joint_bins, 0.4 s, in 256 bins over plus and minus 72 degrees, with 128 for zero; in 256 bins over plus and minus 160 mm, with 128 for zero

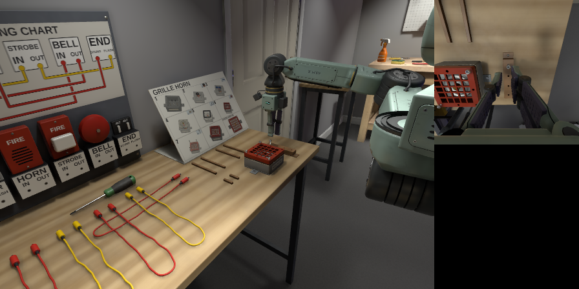R joints 72 102 -79 98 -76 99 17, 696 -185 81, -1 1 -100, 18 -98 -1, 17. Torso joints 615. Base. Camera 131 483 449, 73 -52 -44, -60 -80 -6

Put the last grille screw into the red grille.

128 127 127 128 126 127 127 36 129 128 128 128
